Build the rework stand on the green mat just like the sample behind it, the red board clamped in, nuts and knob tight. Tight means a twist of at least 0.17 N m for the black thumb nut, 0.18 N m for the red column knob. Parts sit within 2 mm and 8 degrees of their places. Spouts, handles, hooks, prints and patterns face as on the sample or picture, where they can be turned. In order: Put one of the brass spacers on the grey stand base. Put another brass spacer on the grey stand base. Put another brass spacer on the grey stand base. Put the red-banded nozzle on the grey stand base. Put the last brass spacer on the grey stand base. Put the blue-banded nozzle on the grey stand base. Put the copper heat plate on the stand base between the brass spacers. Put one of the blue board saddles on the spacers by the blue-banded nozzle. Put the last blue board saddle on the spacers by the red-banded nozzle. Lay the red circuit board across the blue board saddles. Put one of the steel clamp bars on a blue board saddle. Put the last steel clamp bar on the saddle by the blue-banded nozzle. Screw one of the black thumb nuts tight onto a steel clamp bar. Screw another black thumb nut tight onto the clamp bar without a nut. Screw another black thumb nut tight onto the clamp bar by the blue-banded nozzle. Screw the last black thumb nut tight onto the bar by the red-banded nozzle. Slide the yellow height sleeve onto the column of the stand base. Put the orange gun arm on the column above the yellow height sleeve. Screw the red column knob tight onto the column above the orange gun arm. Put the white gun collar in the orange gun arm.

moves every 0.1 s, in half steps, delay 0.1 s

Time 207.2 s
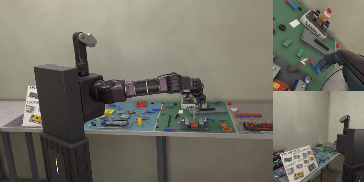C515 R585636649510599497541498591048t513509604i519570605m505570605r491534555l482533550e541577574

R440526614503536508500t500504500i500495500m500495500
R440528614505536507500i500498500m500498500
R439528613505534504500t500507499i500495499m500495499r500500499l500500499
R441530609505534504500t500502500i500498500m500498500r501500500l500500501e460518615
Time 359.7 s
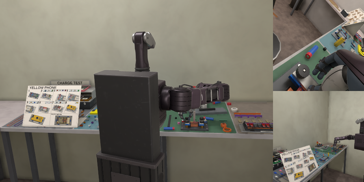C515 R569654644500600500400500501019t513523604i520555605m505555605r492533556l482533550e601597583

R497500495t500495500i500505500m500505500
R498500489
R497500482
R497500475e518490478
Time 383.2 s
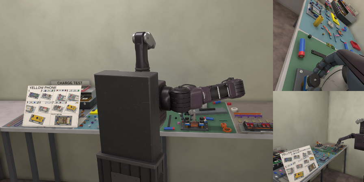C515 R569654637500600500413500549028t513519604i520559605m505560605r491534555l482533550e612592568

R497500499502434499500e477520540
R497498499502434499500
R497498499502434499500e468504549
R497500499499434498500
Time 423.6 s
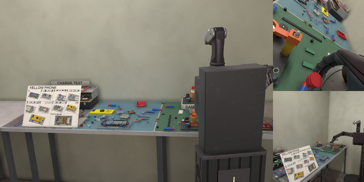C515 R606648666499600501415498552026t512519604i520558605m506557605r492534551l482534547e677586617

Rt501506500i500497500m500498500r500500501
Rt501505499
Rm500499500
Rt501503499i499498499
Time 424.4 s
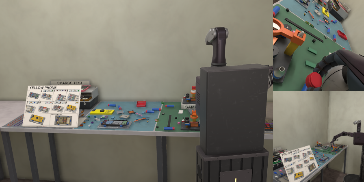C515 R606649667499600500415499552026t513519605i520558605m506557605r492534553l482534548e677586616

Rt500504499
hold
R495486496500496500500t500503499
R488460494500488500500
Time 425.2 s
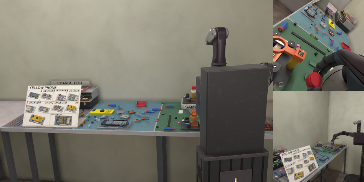C515 R595637662499600500406499534025t513520605i520558605m505557605r492534552l482534548e673582619

R419484461500472500500i500498500m500499500e454488529
R449510475500480500500t500503499r500500501e466504521
R476524487500488500500e484516511
R492516496t500502500m500499500l501500501
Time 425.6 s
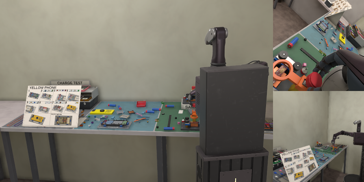C515 R584638656499600500402499518026t513520604i520558606m505557605r492534552l482534547e665582624

R498504497t500503500
Rt501505499i499497499
Rt501504499
R497500499t500503500i500498500
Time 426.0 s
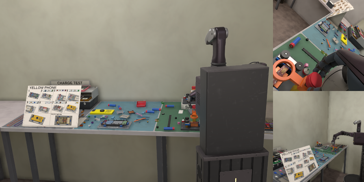C515 R583638656499600500402499518025t513520604i520558605m505557605r492534553l482534548e665582624

R497504499t500503500
R497506499502500499500t500505499i500497499m500498499l500500499
R497508499t500504499i499497499
R497508499t500503499m500499499
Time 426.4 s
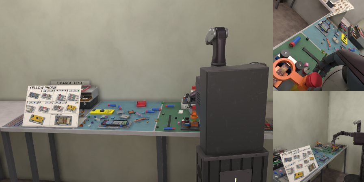C515 R583640656499600500402499518025t512520605i520558605m505557605r492534553l482534547e665583624

R499510498i500498500
R499510498t501505499
R499508498t501507499i500496499m500498500r500500499
R498504497t501507499m500497500r500500498l500500499
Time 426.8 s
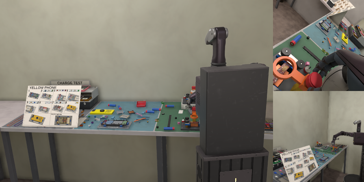C515 R583642656499600501402499518025t513520604i520558605m505557605r492534552l482534547e664584625

R498502497i499496499l500500498
Rt501506499m500498499
Rt501505500i499497500
Rt501504500i500498500m500499500
R493500493t501502500i500499500
R482502481t500500499i500500499m500499500
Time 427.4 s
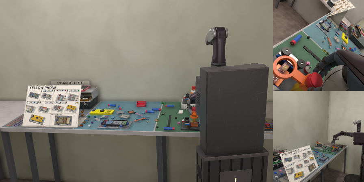C515 R583642656499600501402499518025t512520605i520558606m505557605r492534551l482534545e664584625

R480502468499500498500m500500499
R492500460i500501500m500500499
R510500472m500501500
R526500499m500502501r500500502l500500501
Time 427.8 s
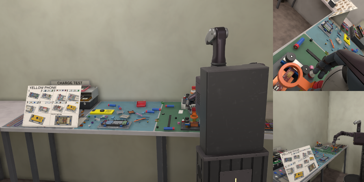C515 R581643650500600500402500518026t512519604i520558605m505557604r492534551l482534545e665583624

R527498528t500501501l500500502
R519498552l500500503e497506502
R511502565r500500502l500500501e482504510
R501502558m499490498l500500501e479510512
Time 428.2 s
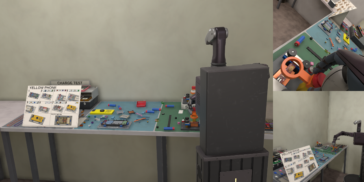C515 R585642656500600500402500517032t512520605i522564606m505564607r492534553l482533548e665584624

R489500534i498492499l500500501e479510512
R476498500m500499500e480496509
R470500467i500499500r500500501l500500501
R474498445i500501500m500501500l500499501
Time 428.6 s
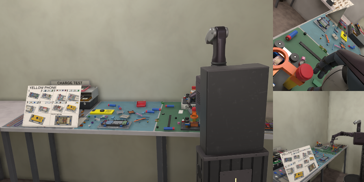C515 R583643661500600500402500518024t512520605i520557605m505557605r492534554l482533549e662585626

R487496439
R500498440t507505499
R511498463t507508499
R523500499t502503499
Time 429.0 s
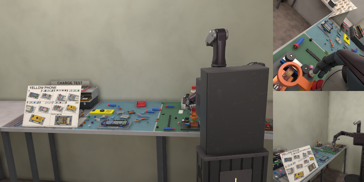C515 R582642650500600500402500518026t512519605i520558605m505558605r492534555l482533550e665582624

R526500531r500500501
R521500551t499499500
R512502563m499495499e487508509
R501502558m499491498
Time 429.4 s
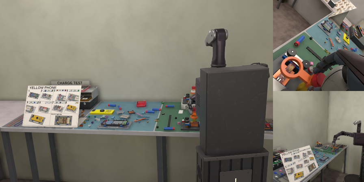C515 R585642656500600500402500517031t513521604i521564606m506564607r492534556l482532550e665584624

R488502535i498492499
R476502500m500499500
R471498469i500499500m500501500
R476498444
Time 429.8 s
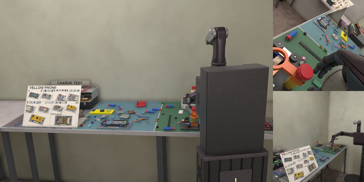C515 R583643661500600500402500518025t512520604i520558605m505558605r492534556l482532550e662584626

R487498439
R500498440t507505500e521484488
R509498464t507508500e523488487
R523500499t502503500e521498488
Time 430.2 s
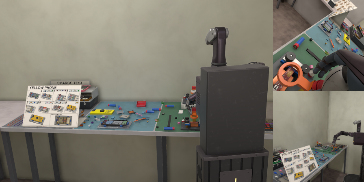C515 R582642650500600500402500518027t512519604i520558605m505559605r492534556l482532550e665581624

R526500531t500501500
R521498551
R512500563t499499500m499494499
R501502558m499490498
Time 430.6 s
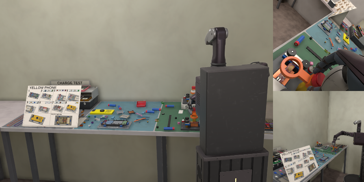C515 R585642656500600500402500517031t513521604i521564606m506565606r492534556l482532550e665584624

R489502534i498492499
R474500498m500499500
R470498467i500499500m500501500
R474498445i500501500e499476498
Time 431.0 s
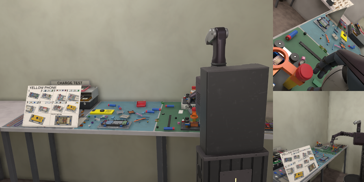C515 R583643661500600500402500518024t513520604i520557605m505557605r492534556l482532550e662584626

R487498439t501501500e510478493
R501498441t507506500e521486488
R511498463t506509499e521492488
R523500499t502503500
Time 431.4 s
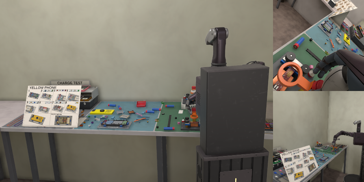C515 R582642650500600500402500518026t513519604i520558605m505558605r492534556l482532550e665580624

R525500529t499500500
R521500551
R512502563t499499500
R501504558m498491498
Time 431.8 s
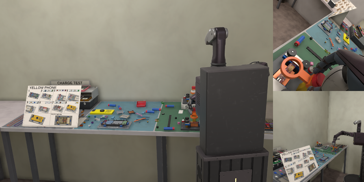C515 R585642656500600500402500517031t513521604i521564606m506565606r492534556l482532550e665583624

R494502541i499492499m499495499
R493498517m500499500
Ri500499500
hold
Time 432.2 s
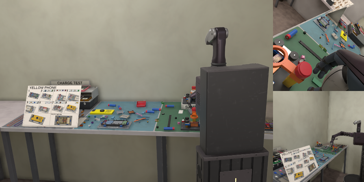C515 R585643663500600500402500518024t512520604i520558605m505557605r492534556l482532550e662585626

Rm500501500
R493500493
R479500480
R472500463
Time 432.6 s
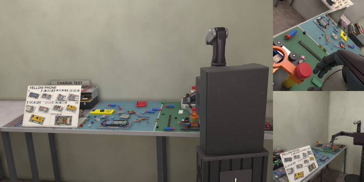C515 R584643663500600500402500518025t512520604i520558605m505558605r492534556l482532550e662584626

R477498445e501474497
R488498437e512474492
R500498440t508506500
R510500462t508509500
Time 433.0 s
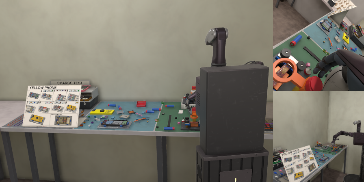C515 R581642652500600500402500518030t510516605i520558605m505558605r492534556l482532550e663580625

R523502499t502503500
R526500531
R522498553t499499500
R512500563t499499500
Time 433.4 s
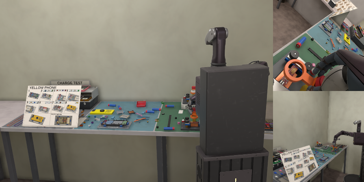C515 R585642653500600500402500518028t514521604i520558605m507566606r492534556l482532550e666582624

R501502558m499490499
R489502534i498492499m500495499
R476500500m500499500
R468498468i500499500m500501500e491484504
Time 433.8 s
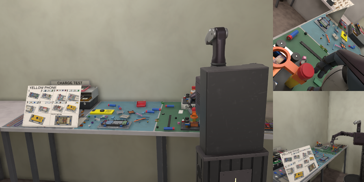C515 R584643662500600500402500518024t513520604i520558605m505557605r492534556l482532550e662584626

R474498445i500501500e499474498
R488498437
R500498440t508506500
R511498463t507509499
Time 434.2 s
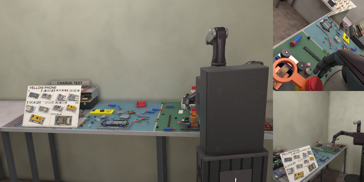C515 R581643652500600500402500518029t510516605i520558605m505558605r492534556l482532550e663580625

R522500497t502503500
R527500528t499500500
R522500553
R512500563t499499500
